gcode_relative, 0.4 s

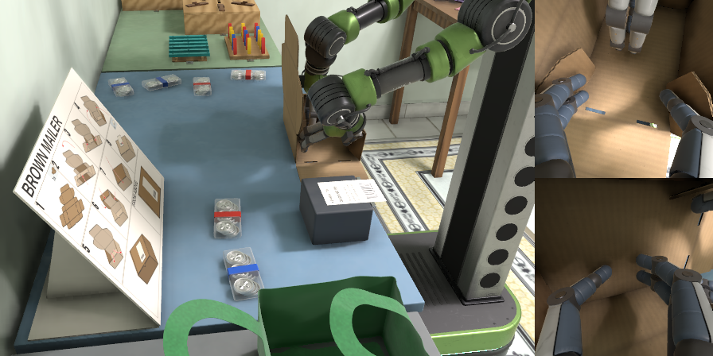R 435 4 827, 5 30 -95, -2 96 30, 30, tips 0 -24 145, 12 23 147, -12 23 147. L 424 103 838, 13 -63 -76, -99 -13 -7, 93, tips 0 56 145, 12 -55 146, -12 -54 147. Base. Camera 722 1138 1416, -13 -83 -54, -99 14 2

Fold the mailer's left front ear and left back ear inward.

T1 G91 G1 X0.0 Y0.0 Z0.0 A0.0 B0.0 C0.0 S35.5
T2 G91 G1 X-2.5 Y50.8 Z6.4 A0.0 B-4.3 C5.6 S95.2
